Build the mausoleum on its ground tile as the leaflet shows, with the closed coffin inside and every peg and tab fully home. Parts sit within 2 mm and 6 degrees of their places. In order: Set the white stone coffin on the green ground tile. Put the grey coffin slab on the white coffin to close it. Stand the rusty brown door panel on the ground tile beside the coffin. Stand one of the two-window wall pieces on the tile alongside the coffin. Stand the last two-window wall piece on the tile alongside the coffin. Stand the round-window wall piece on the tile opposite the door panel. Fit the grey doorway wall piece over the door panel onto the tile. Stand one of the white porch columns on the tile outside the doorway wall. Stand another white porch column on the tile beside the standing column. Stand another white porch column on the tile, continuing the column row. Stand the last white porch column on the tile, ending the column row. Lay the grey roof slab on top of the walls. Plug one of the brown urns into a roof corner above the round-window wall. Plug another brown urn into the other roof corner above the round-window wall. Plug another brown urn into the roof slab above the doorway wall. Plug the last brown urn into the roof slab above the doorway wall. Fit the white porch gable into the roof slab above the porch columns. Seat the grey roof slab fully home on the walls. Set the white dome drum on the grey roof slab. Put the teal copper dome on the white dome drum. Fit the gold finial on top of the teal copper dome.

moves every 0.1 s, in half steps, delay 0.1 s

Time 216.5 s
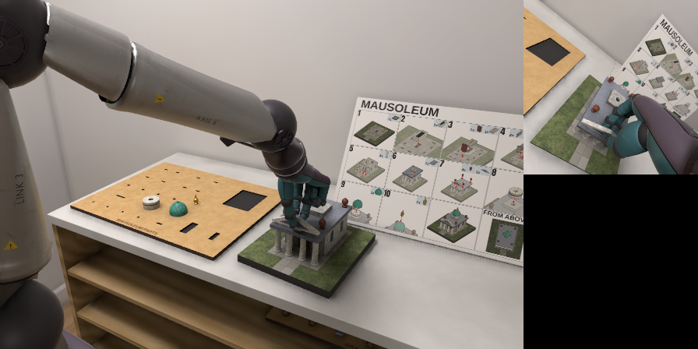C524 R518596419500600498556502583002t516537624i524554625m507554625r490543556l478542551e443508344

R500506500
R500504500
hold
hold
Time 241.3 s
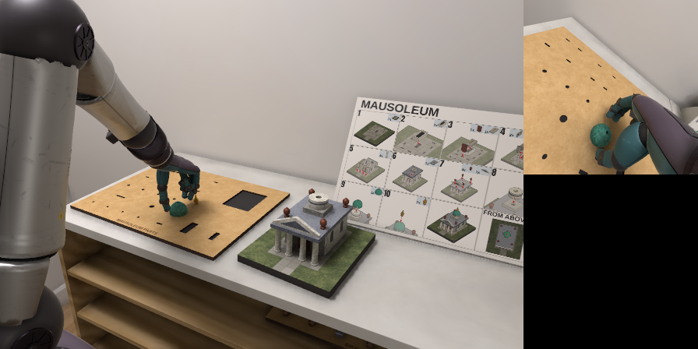C524 R452612467500600500551500586056t515511624i524582625m507583625r490540566l478539559e443511368

R500522496
hold
hold
hold
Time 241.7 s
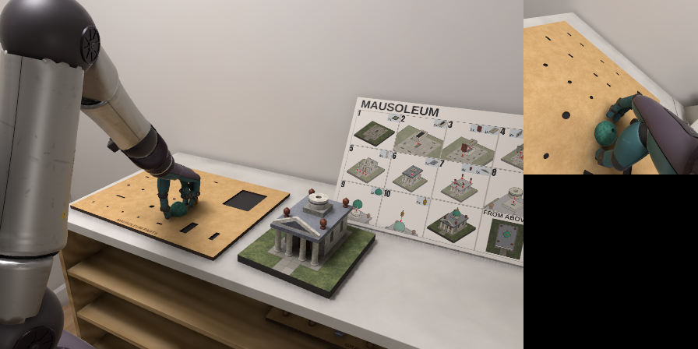C524 R452616466500600500551500586056t515511624i524582625m507583625r490540566l478539559e443511370

hold
Rt500505500i500495500m499495500
hold
Rt500505500i500495500
Rt499504500i500495500m500496500
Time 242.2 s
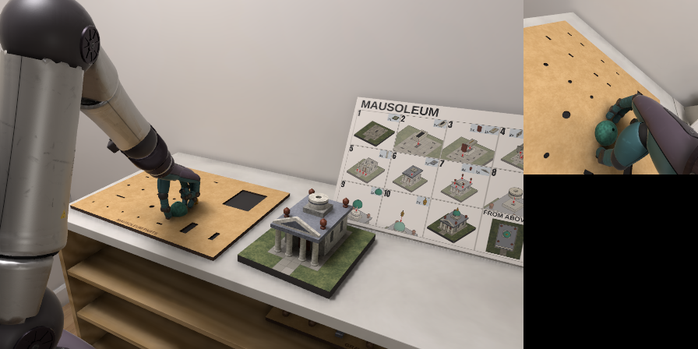C524 R452616467500600500550500586049t516515624i524578625m506579625r490540566l478539559e443511370

Rt499504500i500495500m500496500
Ri500495500m500496500
Rt500504500i500498500m500496500
Rt500504500i500501500m500496500
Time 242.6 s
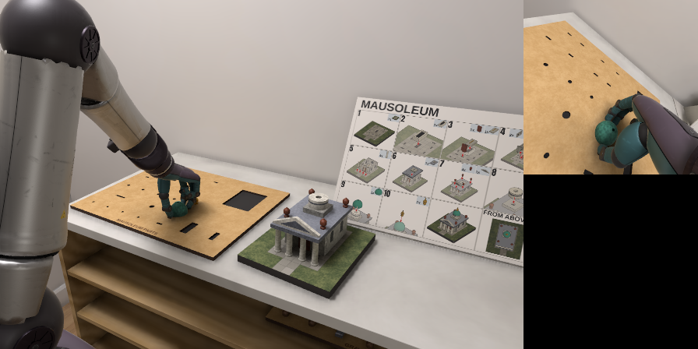C524 R452616467500600500551500586040t515519624i524573625m506574625r490540566l478539559e443511370

R499498498t500499500m500496500
Rt500503500i499497500m500499500
Rt501508499i499495499m500497499r500501498l501501498
Rm500498499r500500497
R501494497t501509498i500495499m500496499r500500497l501501497
R501486497r500500497
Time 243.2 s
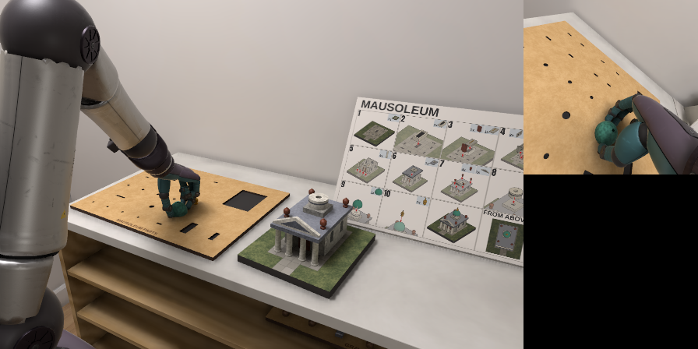C524 R452616467500600500551500586037t515520624i524573625m506572625r490540563l479540557e443511370

R503468497r500500497l500500498
R507448495t500509499r500500497l500500498
R520438490m500496499r500500497l500500498
R541440483r500501497l500501498
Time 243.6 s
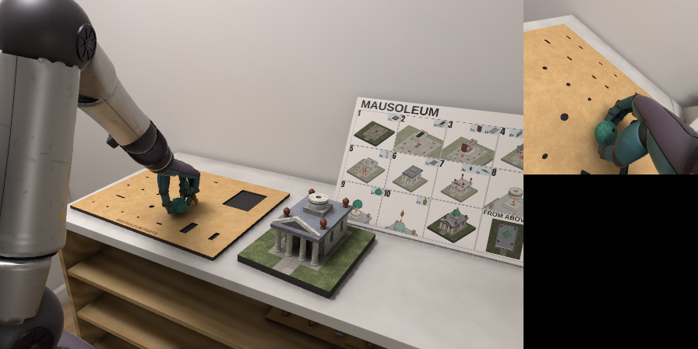C524 R452612467500600500550500586037t515520624i524572625m506572625r490540560l479540555e442510368

R567454472i499495500l500501498
R595472463500502500500t501510498r500501498l500501498e514496462
R616486452i499494499m500495499r500501498l500501498
R630494448500504500500
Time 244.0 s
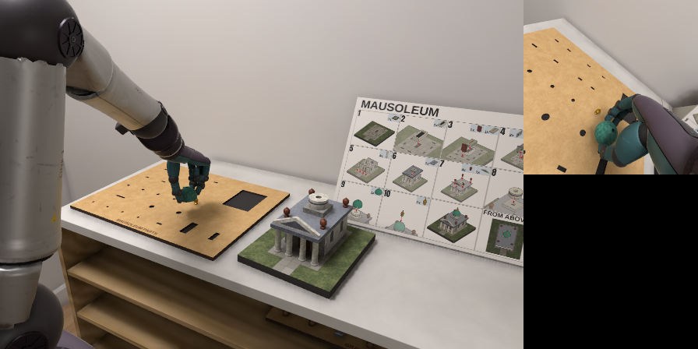C524 R463604463500600500551500586036t515521624i524572626m506572625r490541557l478541552e443509360

R633490445t501510498r499501499
R636482446500504500500
R631470446t501512498r500502500
R630456448
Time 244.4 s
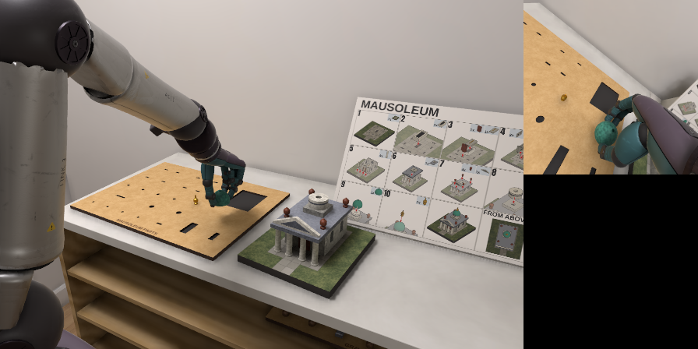C524 R484603455500600500553500585036t515520624i524572625m506572625r490542556l478542551e448509355

R626444448500502500500r500501500
R623432451500502500500m500495498e537508463
R618428451500504500500e537510465
R618424451
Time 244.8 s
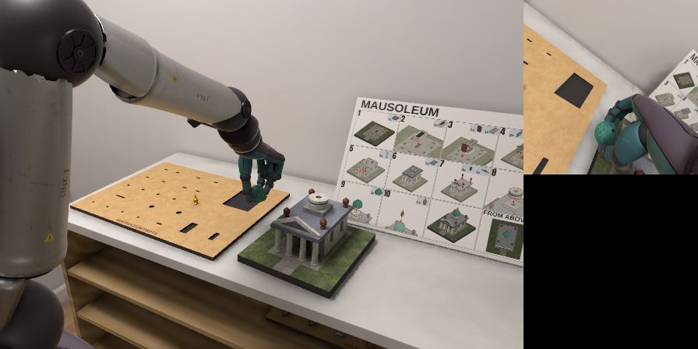C524 R501596448500600500553500585036t515521624i524572625m506572625r490543556l478542551e452510351

R615428453
R613436453500502500500
R598456459
R579484467498502501500
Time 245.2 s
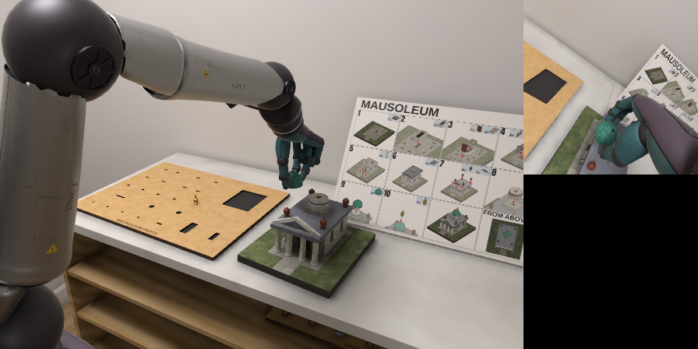C524 R520584442500600500555500584036t515521624i524572625m506572625r490543556l478542551e458512346

R554512478
R529532486
R512534493
R503524497
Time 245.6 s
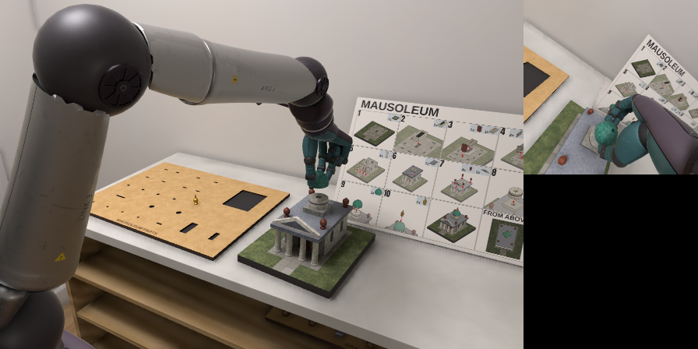C524 R531584438499600499555501583036t515521624i524572625m506572625r490543556l478542551e464515346

hold
hold
hold
hold
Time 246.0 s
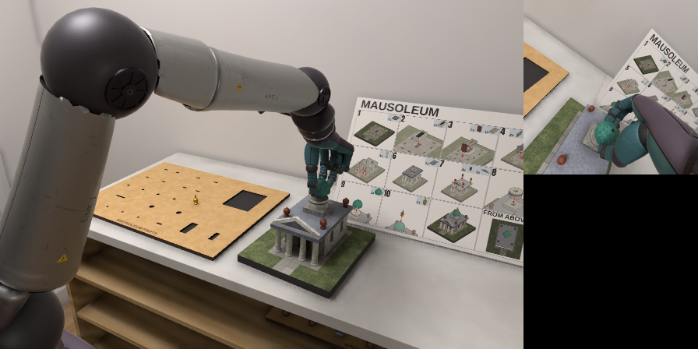C524 R531587437499600499555501583036t515521624i524572625m506572625r490543556l478542551e465515346

hold
hold
R497498499
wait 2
R497502497502500499500
R497506497
R497508497503500501500
R499508498
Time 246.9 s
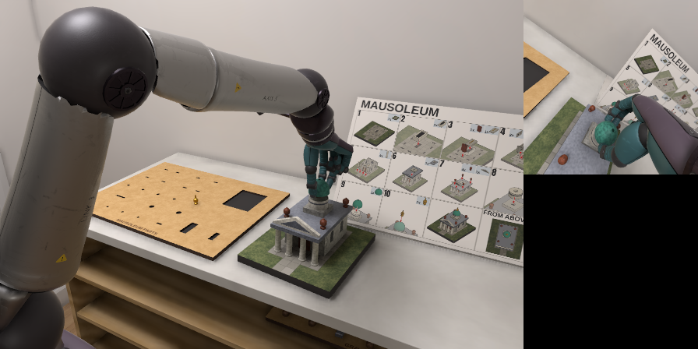C524 R531588437499600500555501583036t515521624i524572625m506572625r490543556l478542551e465515345

R499508498
R499506498
R498506496
R499506498
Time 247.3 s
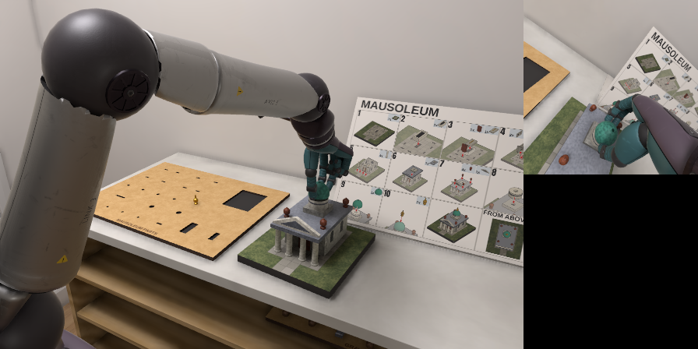C524 R531589437499600500555501583036t515521624i524572625m506572625r490543556l478542551e466516345

R499506498
R497506499
R497504499
hold
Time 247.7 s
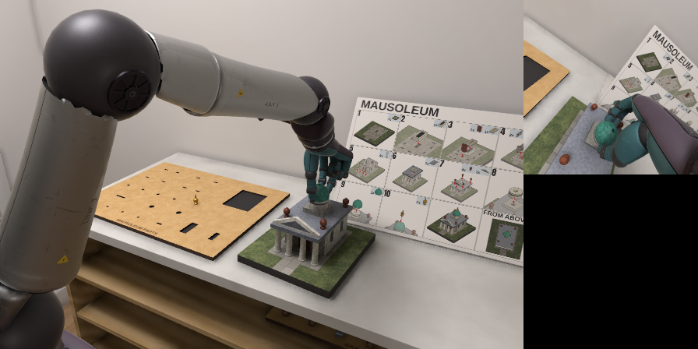C524 R531590437499600500555501583036t515521624i524572625m506572625r490543556l478542551e466516345

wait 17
Rt500506499i500497499m500498499
R499500498t499500500i500499500m500499500
Rt500498500i500502500m500502500
Rt500496500i500504500m500504500
Rt500491500i500510500m500510500r500499502l500499501
Rr500498505l501497503
Rt501496500r500499504l500499504
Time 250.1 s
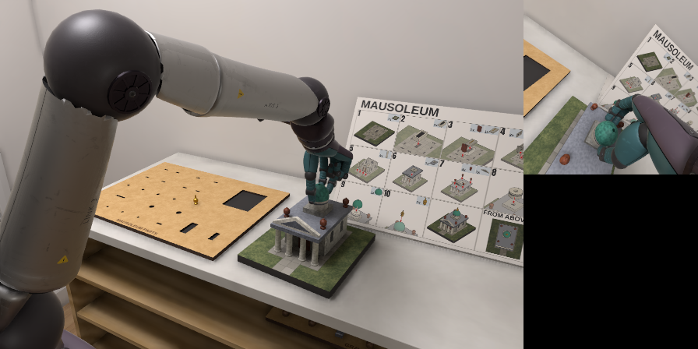C524 R531591437499600500555501583047t514515624i524577625m506577625r490543556l478542551e466516345

Rr500497504l500499503
Rr500498504l500501504
R497496499
R497486499r500500502
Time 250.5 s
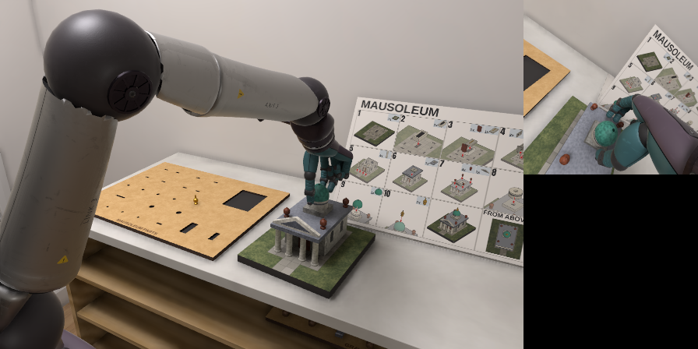C524 R531591437499600500555501583056t515511624i524582625m506582625r490540562l478540556e466516345

R497468499r500500502l500500501
R497450499
R494438500r500501501
R479444511r500501501l501499502
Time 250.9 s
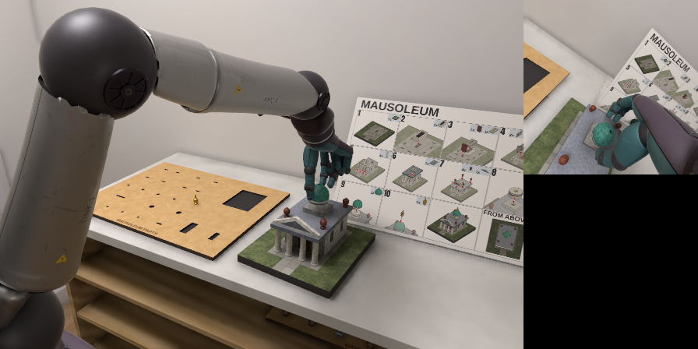C524 R531587437499600500555501583056t515511624i524583625m506583625r490539565l478540558e465515345

R456462525
R430486540500498500500l501499501e470486512
R407510552e466486516
R391526560499496498500
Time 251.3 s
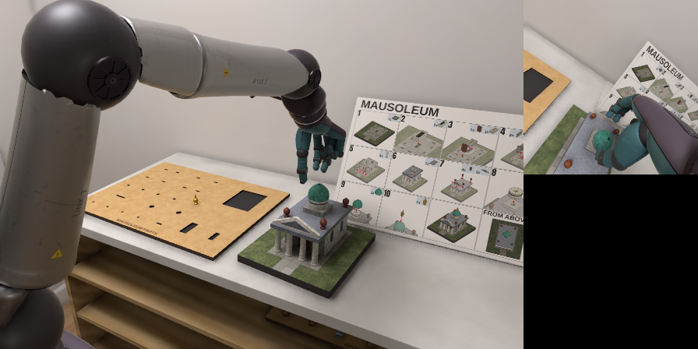C524 R524581441499600500555501583056t515511624i524583625m506583625r490540566l479539560e459513347

R384536565
R381538569
R381540569502498499500
R381540567502496499500
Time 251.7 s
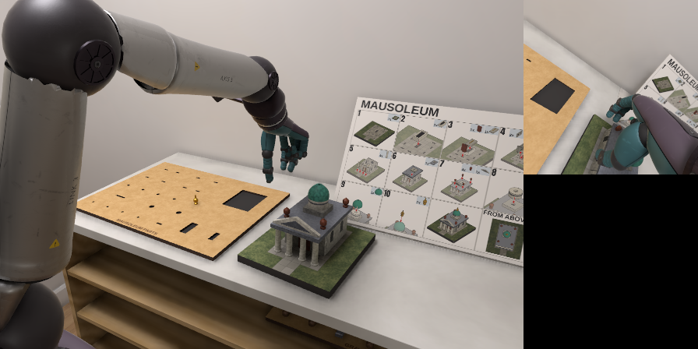C524 R508585450499600500554501584056t515511624i524583625m506583625r490540566l479539560e455511350

R381540567
R381540567500496500500
R381540567
R381540567500496500500e494506552
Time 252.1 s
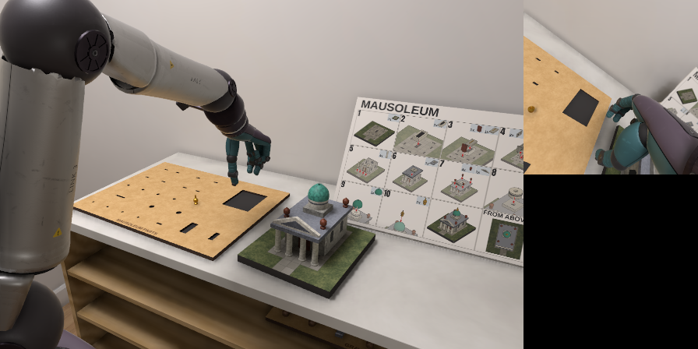C524 R490592461500600500553500585056t515511624i524583625m506583625r490540566l479539560e451510357

R381540567e495510556
R386544565502496499500
R396550558
R419554544
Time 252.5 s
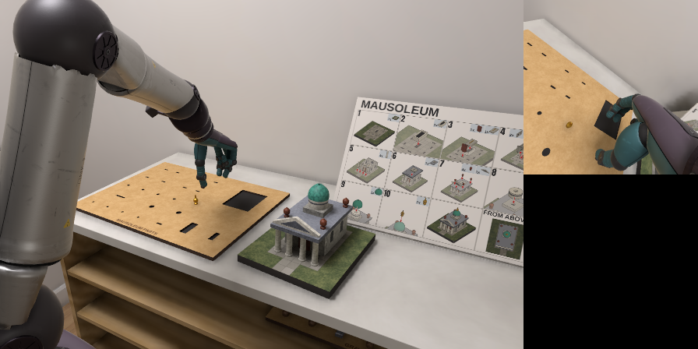C524 R469599473500600500551500586056t515511624i524583625m506583625r490540566l479539560e449512368

R447554529
R473544513
hold
hold
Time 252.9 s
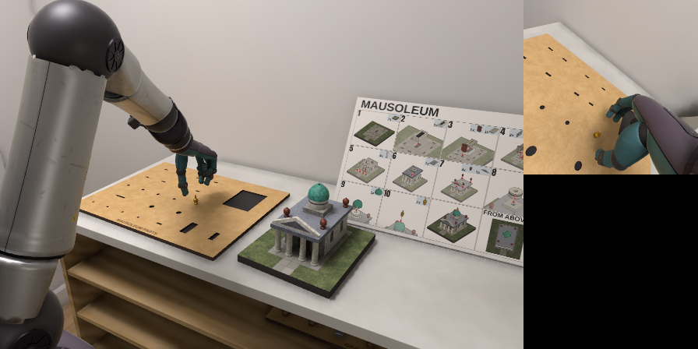C524 R460608478500600500550500586056t515511624i524583625m506583625r490540566l479539560e449514374

hold
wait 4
R503498497
hold
hold
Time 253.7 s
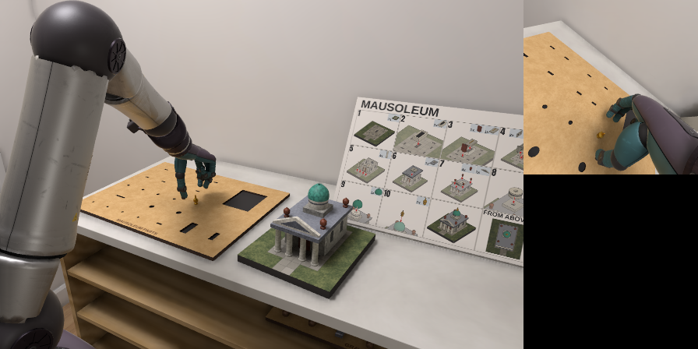C524 R460608478500600500550500586056t515511624i524583625m506583625r490540566l479539560e449514374

hold
hold
R501514497t500512500i500488500m500489501
R501528497
R501540497t500511500i500488500m500488500
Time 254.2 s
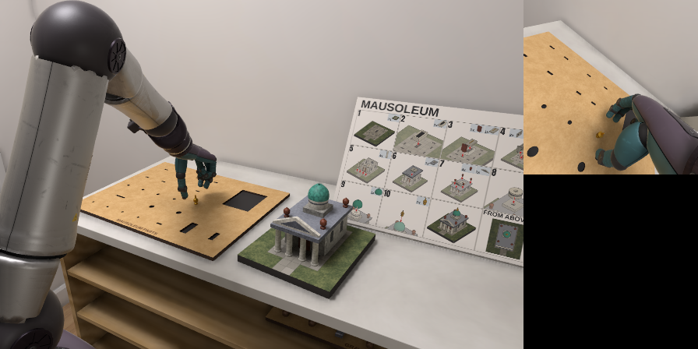C524 R460609478500600500550500586051t515514625i524580626m506580625r490540566l479539560e449514375

R501540497t500509500
R501528497t500503500i500495500m500494500
Rt500503500
R501504497500500500500t500503499i499497499m500498499
